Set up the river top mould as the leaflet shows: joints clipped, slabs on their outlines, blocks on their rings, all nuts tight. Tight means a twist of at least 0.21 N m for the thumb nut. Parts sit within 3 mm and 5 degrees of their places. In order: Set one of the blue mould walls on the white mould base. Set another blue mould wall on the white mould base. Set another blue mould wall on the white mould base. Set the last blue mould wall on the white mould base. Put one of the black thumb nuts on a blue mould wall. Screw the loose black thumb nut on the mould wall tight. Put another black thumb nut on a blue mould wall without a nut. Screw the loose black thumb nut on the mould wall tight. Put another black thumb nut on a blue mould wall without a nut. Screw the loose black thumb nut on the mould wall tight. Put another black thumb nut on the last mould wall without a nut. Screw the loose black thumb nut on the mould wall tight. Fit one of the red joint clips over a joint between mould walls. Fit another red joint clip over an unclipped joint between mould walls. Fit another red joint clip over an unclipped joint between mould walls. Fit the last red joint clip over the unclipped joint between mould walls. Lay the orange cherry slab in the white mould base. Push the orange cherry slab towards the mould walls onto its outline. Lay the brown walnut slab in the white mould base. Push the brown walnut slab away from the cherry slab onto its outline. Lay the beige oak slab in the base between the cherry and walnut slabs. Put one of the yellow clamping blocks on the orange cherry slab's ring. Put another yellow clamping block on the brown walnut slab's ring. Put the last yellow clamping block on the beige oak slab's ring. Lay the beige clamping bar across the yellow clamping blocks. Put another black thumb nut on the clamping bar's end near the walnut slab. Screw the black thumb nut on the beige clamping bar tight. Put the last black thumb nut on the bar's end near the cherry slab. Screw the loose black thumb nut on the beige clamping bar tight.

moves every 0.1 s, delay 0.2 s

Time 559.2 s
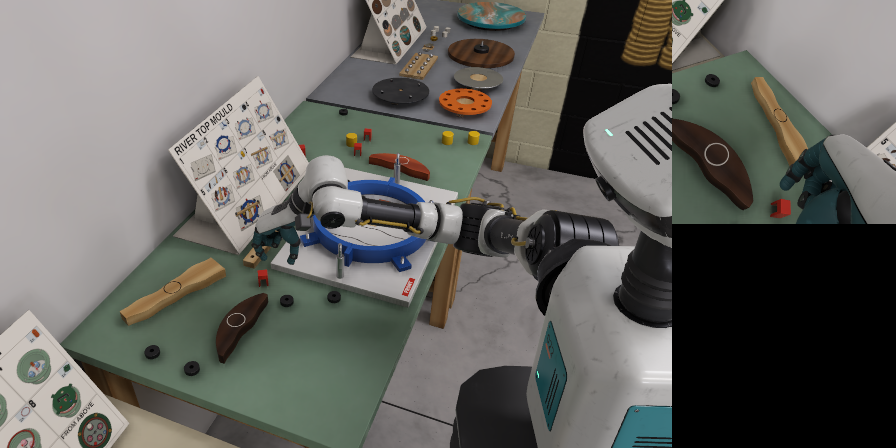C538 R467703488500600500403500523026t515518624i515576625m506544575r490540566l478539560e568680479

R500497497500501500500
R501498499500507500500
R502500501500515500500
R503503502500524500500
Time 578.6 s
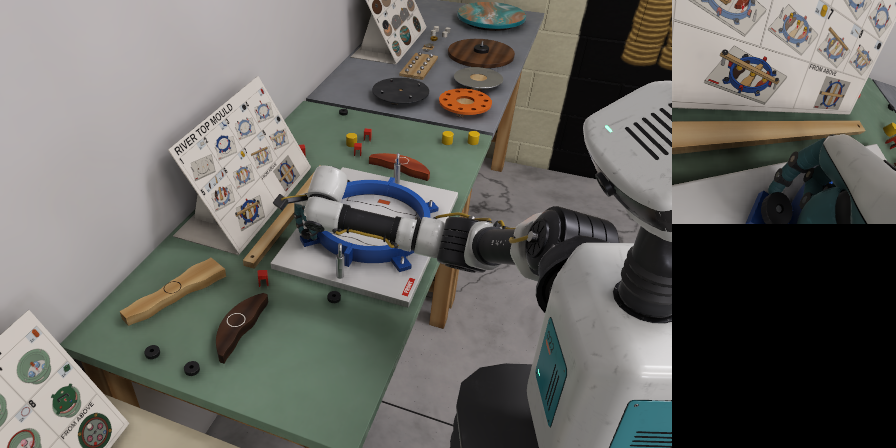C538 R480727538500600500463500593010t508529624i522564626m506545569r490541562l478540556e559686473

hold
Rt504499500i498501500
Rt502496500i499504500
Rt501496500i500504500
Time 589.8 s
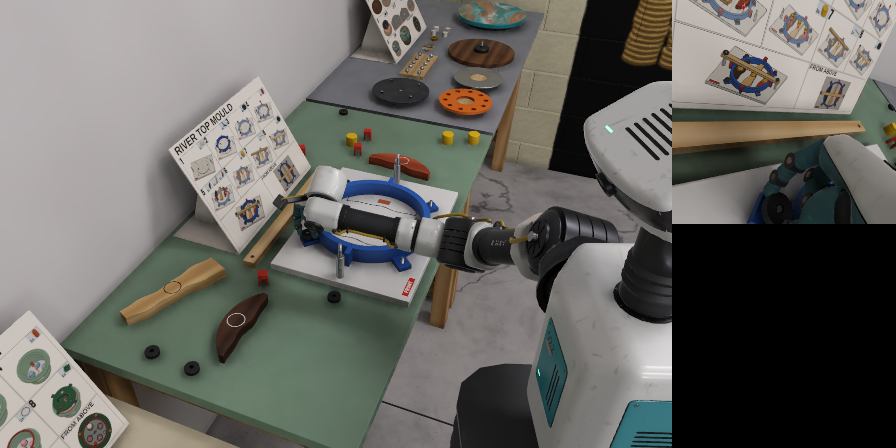C538 R480727538500600500463500593004t502534625i529560626m506545569r490541562l478540556e559686473

R501499499t513508497i493491496
Rt513509497i493491496
Rt513511496i493490496
Rt512512496i494489496
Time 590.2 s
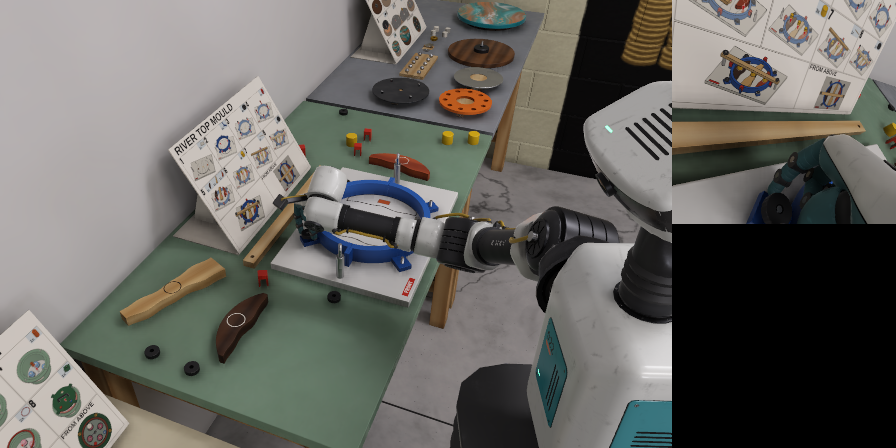C538 R480727538500600500463500593011t508529625i522564626m506545569r490541562l478540556e559686473

hold
Rt504500500i497500500
Rt502498500i498503500
Rt502496500i499504500
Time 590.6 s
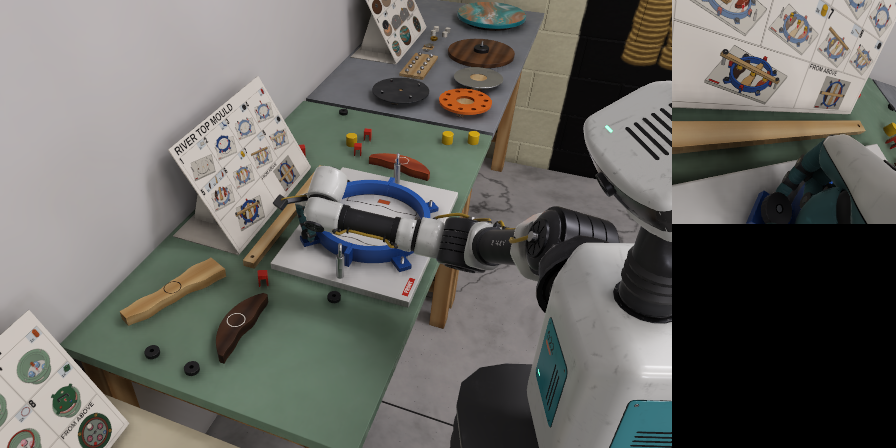C538 R480727538500600500463500593014t515526625i515566626m506545569r490541562l478540556e559686473

Rt498497499i503503499
Rt490500500i509500500
Rt484505500i515496500
Rt484508500i515493500
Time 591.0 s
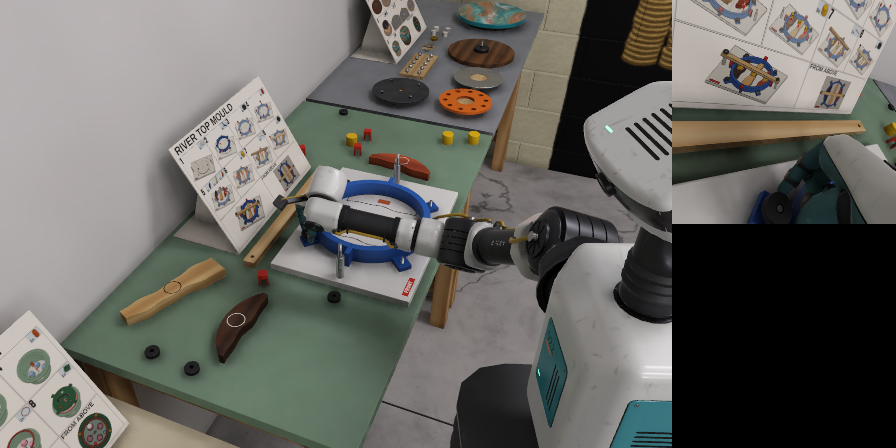C538 R480727538500600500463500593018t513523624i519569625m506545569r490541562l478540556e559686473

Rt491509500i508492500
Rt501510500i500490499
Rt508512499i493488497
Rt510512498i492487496
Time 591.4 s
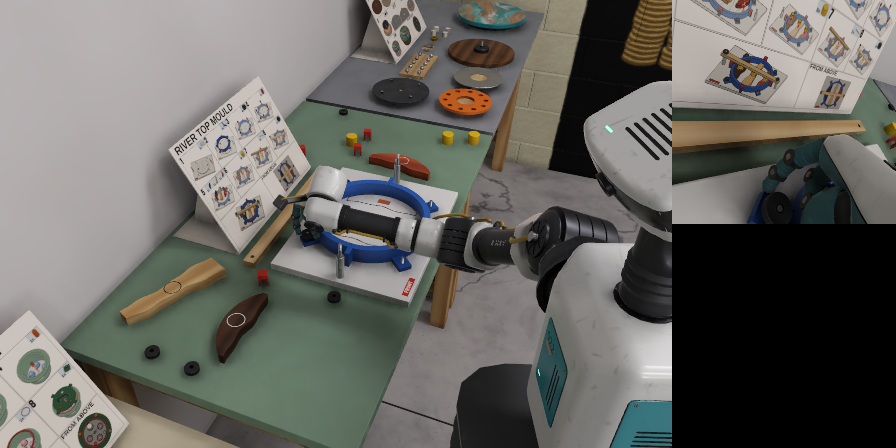C538 R480727538500600500463500593003t499534625i532560626m506545569r490541562l478540556e559686473

Rt511508499i494490497
Rt511507499i494491497
Rt512507498i493491496
Rt513508498i493491496
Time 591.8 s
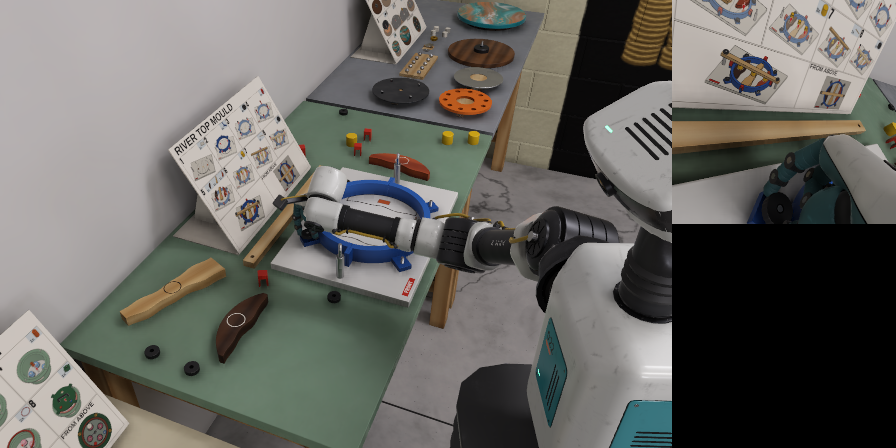C538 R480727538500600500463500593004t501533624i529560626m506545569r490541562l478540556e559686473

Rt514509497i493491496
Rt513511497i493490496
Rt513512496i493489496
Rt511514496
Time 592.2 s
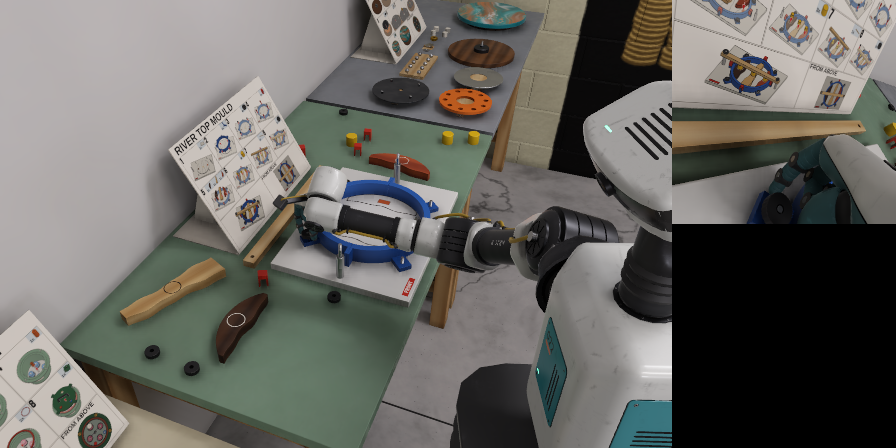C538 R480727538500600500463500593011t508528625i522565626m506545569r490541562l478540556e559686473

Ri498487496
Rt504499500i498501500
Rt502496500i498504500
Rt500496500i500504500
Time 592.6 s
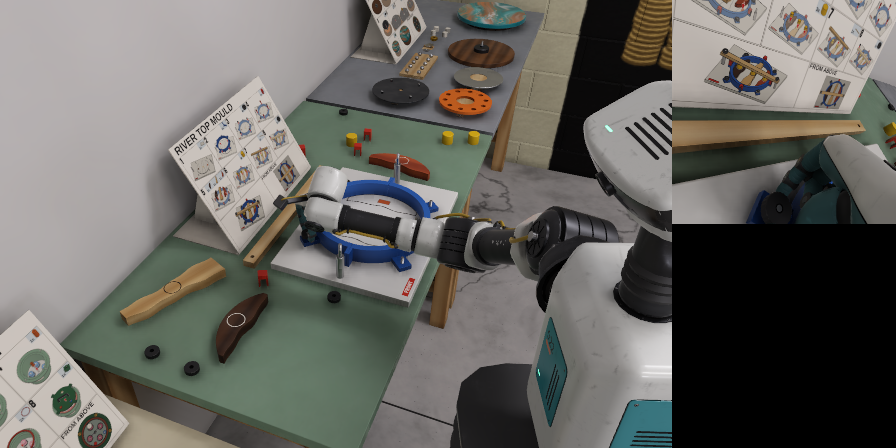C538 R480727538500600500463500593015t516526625i515567626m506545569r490541562l478540556e559686473

Rt494499499i506501499
Rt486503500i513497500
Rt483507500i516493500
Rt488509500i512492500
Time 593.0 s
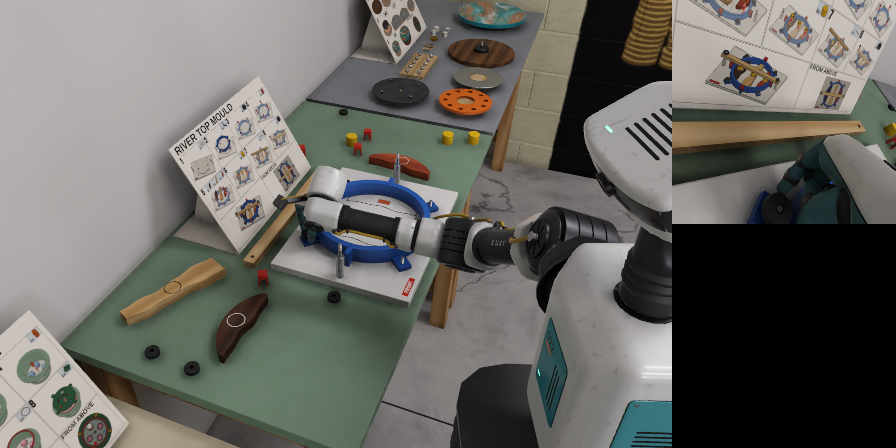C538 R480727538500600500463500593017t506525625i524568626m506545569r490541562l478540556e559686473

Rt497510499i503491499
Rt506512499i495489498
Rt510512499i492487497
Rt511508500i494491498
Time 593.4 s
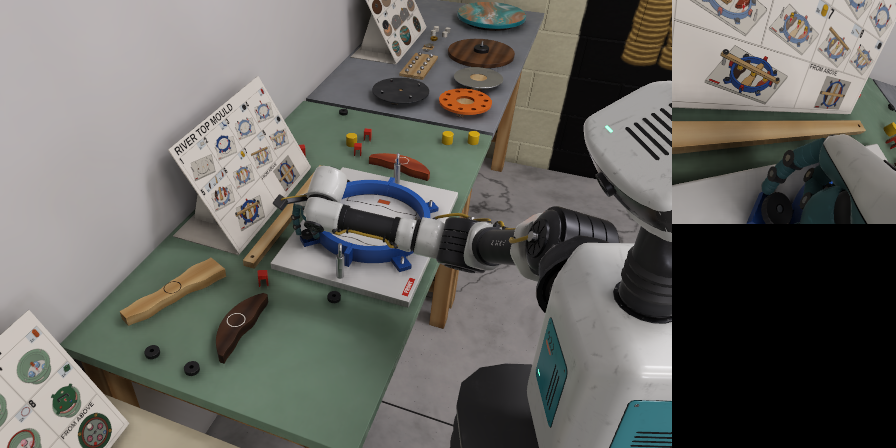C538 R480727538500600500463500593003t500534624i530559625m506545569r490541562l478540556e559686473

Rt511507499i494491497
Rt512508498i494492496
Rt512508498i493491496
Rt512509497i493491495
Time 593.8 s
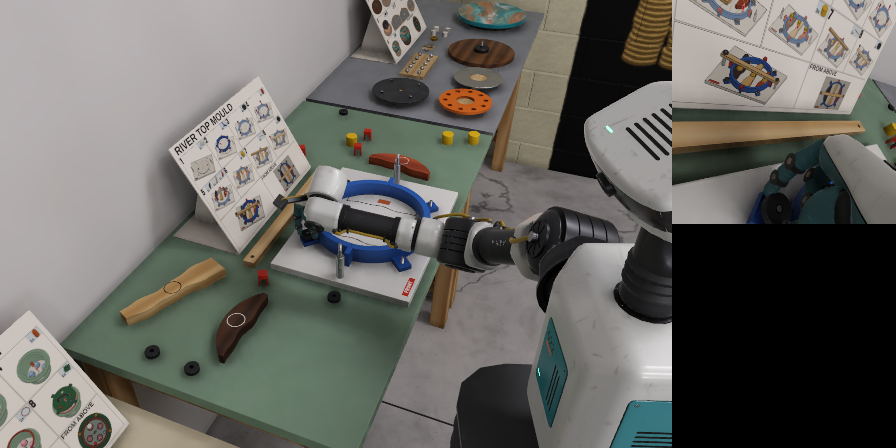C538 R480727538500600500463500593006t503532625i528561626m506545569r490541562l478540556e559686473

Rt512510497i493490496
Rt512512496i494489496
Rt511513496i494488496
hold
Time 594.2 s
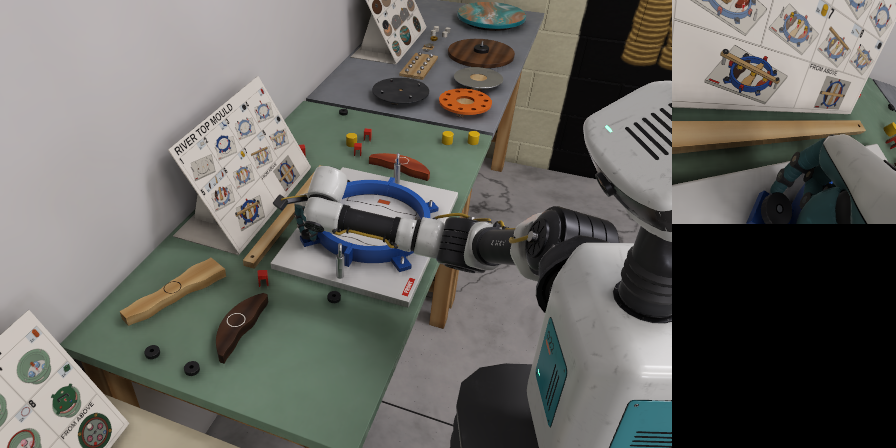C538 R480727538500600500463500593011t511528625i520564626m506545569r490541562l478540556e559686473

Rt504499500i497501500
Rt502496499i499504500
Rt501496500i500505500
Rt496497500i504503500
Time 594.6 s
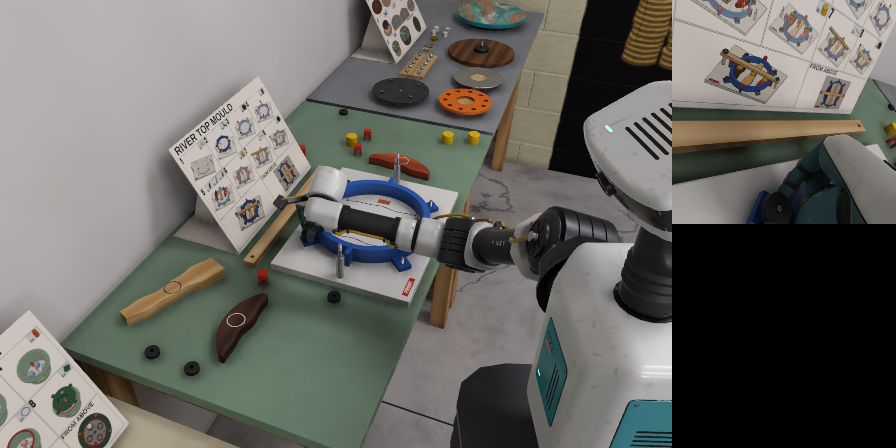C538 R480727538500600500463500593015t516526625i515567626m506545569r490541562l478540556e559686473

Rt488500500i510500500
Rt483505500i515494500
Rt485509500i514492500
Rt493510500i507491500
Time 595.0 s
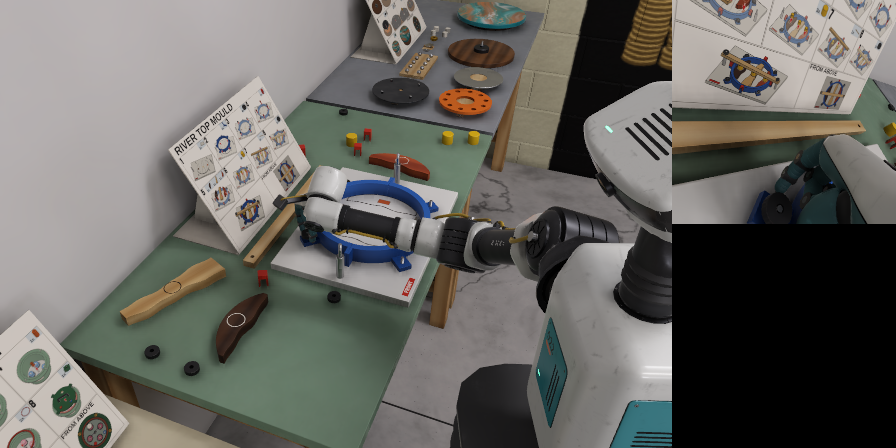C538 R480727538500600500463500593017t506525625i525568626m506545569r490541562l478540556e559686473

Rt503511499i498490498
Rt510513499i493487497
Rt512508499
R501498499i494491497
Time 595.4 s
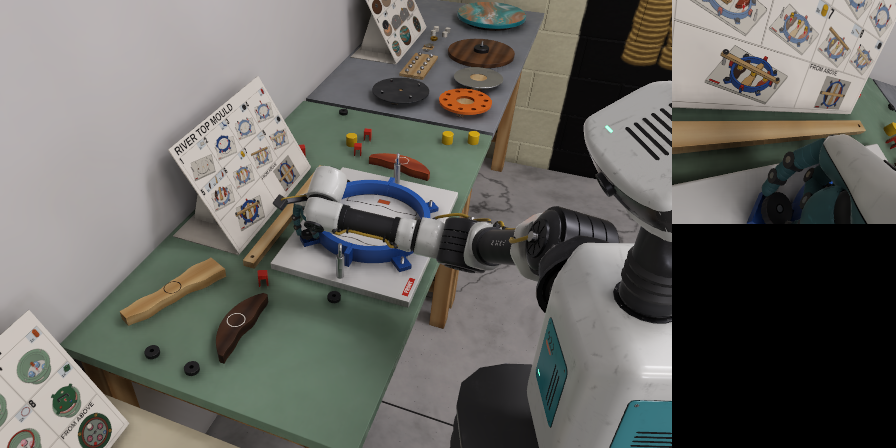C538 R480727538500600500463500593002t500535624i530559625m506545569r490541562l478540556e559686473

Rt511507499
Rt511507498i493492496
Rt512508498i492492496
Rt513509497i492491496
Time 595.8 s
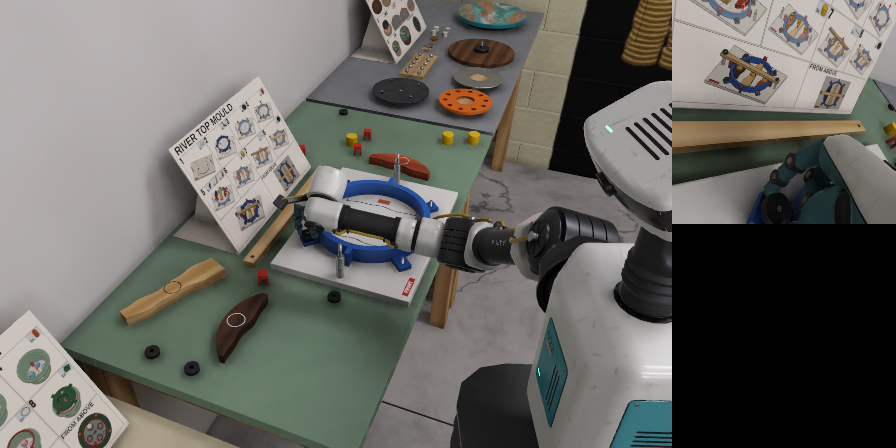C538 R480727538500600500463500593005t503532624i528560626m506545569r490541562l478540556e559686473

Rt513510497i493490496
Rt512512496i494489496
Rt511513496
Rt505500500i496500500
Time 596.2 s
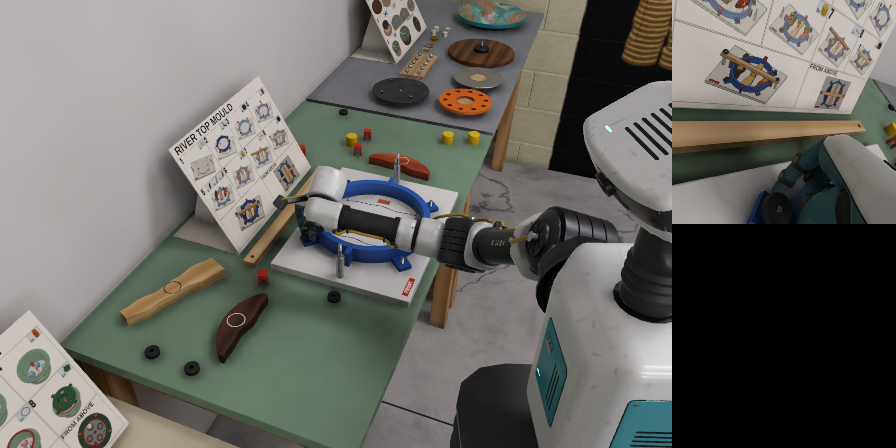C538 R480728538500600500463500593012t513527625i517565626m506545569r490541562l478540556e559686473

Rt503498500i498502500
Rt502496500i499504500
Rt499497499i501503499
Rt492499500i508501500
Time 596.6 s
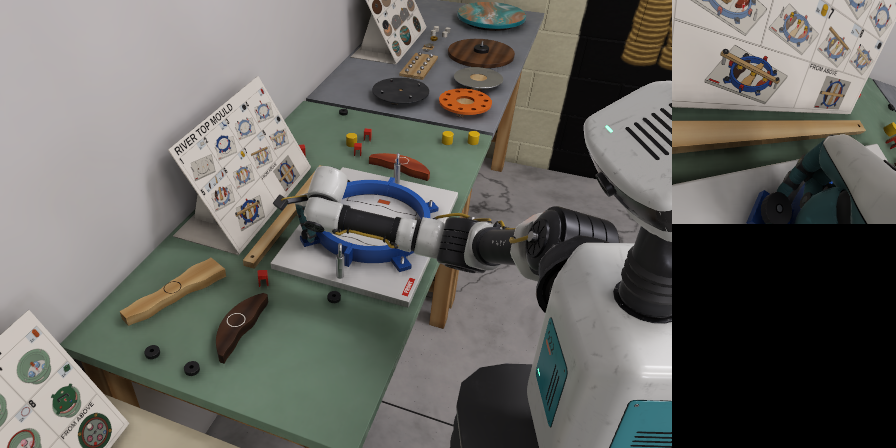C538 R480727538500600500463500593017t517524625i515569626m506545569r490541562l478540556e559686473

Rt485504500i514497500
Rt483508500i515493500
Rt489509500i510492500
Rt499510499i501491499
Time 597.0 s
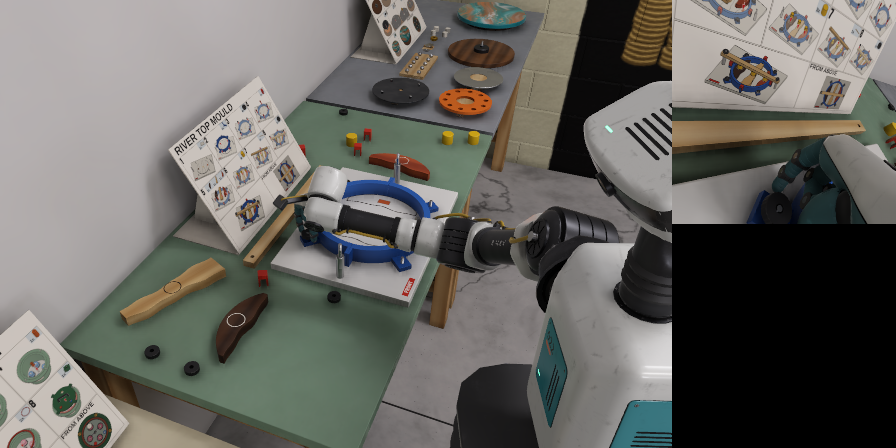C538 R480727538500600500463500593014t502527625i528566626m506545569r490541562l478540556e559686473

Rt508512499i495488498
Rt511513498i493487496
Rt511508499i494490497
Rt511507499i493491497
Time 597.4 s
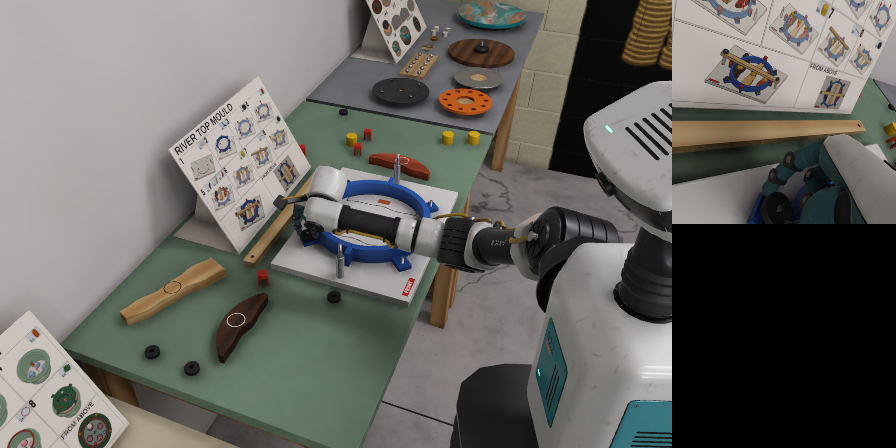C538 R480727538500600500463500593003t500534624i531559626m506545569r490541562l478540556e559686473

Rt512507498i493491496
Rt513508498i493491496
Rt513509498i492491496
Rt513510497i492490496
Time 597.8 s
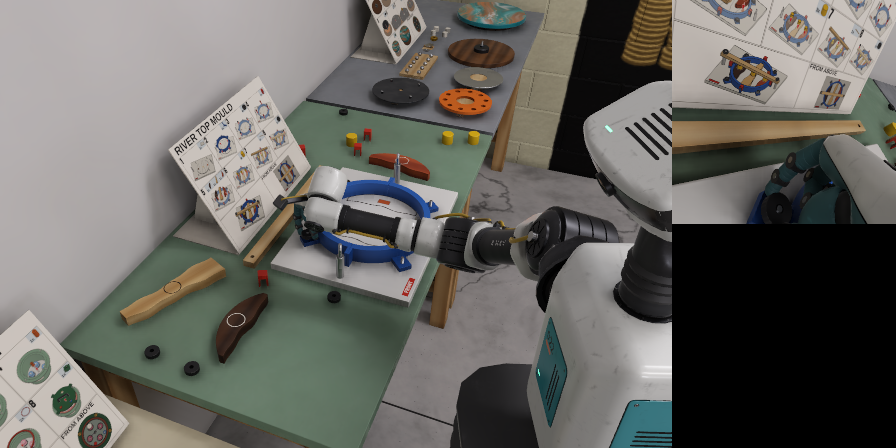C538 R480728538500600500463500593008t504531624i526562626m506545569r490541562l478540556e559686473

Rt513512497i493489496
Rt512513496i495488496
hold
Rt504500499i498501499
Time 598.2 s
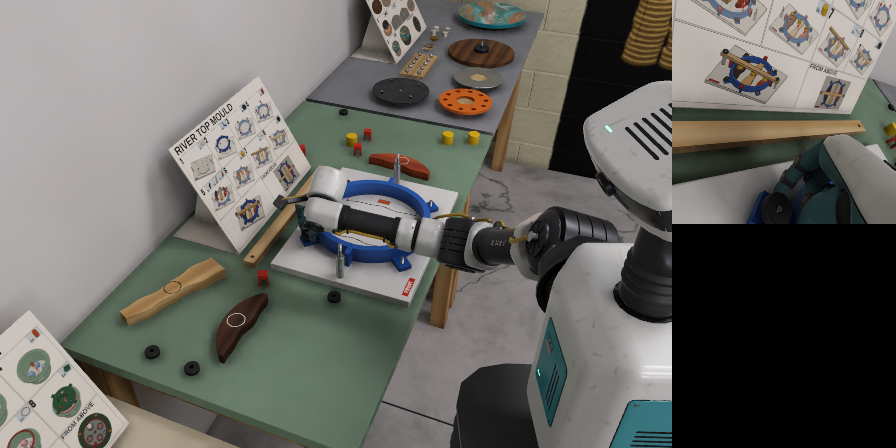C538 R480728539500600500463500593013t512527625i517566626m506545569r490541562l478540556e559686473

Rt502497500i499504500
Rt501496500i500504500
Rt495498500i505502500
Rt488502500i512498500
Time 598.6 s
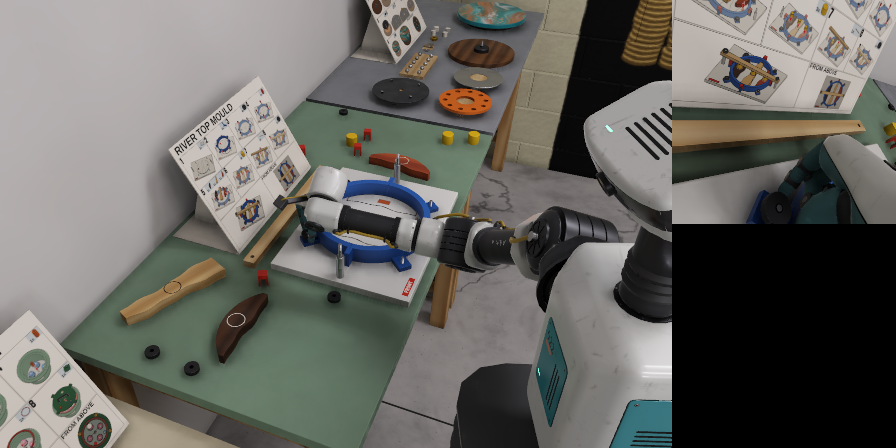C538 R480727538500600500463500593018t516524625i515570626m506545569r490541562l478540556e559686473

R501499499t483506500i516494500
Rt486508500i513492500
Rt495509499i505491499
Rt505512499i497489498
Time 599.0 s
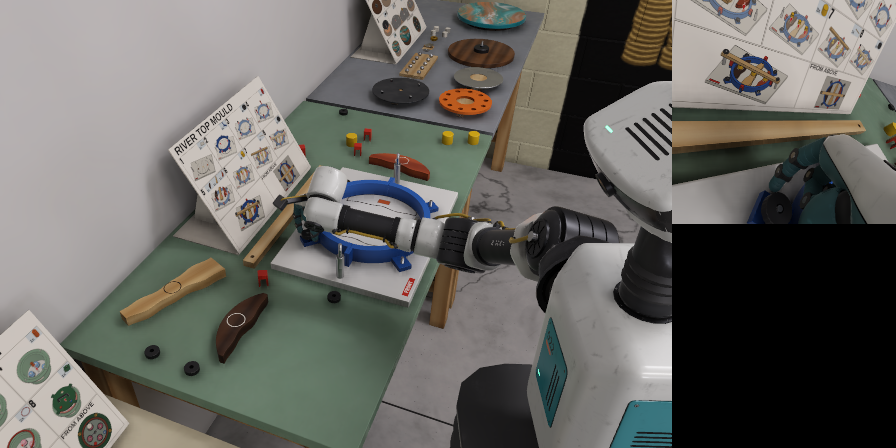C538 R480728538500600500463500593010t498529625i532563626m506545569r490541562l478540556e559686473

Rt510513499i492487497
Rt512508500i494490498
Rt511507499i494491497
Rt512508498i494491496
